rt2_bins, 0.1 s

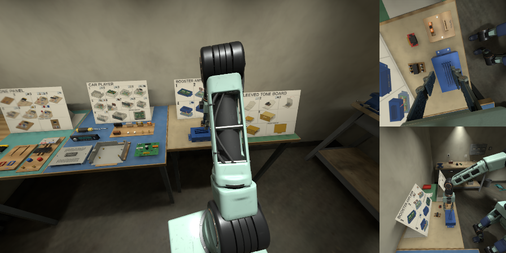R 564 -133 106, 0 1 -100, -99 15 0, 48. Base. Head -14 44. Camera -1 115 665, 70 -18 -69, -24 -97 0

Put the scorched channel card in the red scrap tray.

0 136 112 128 128 128 128 166 128 128 128 128 128
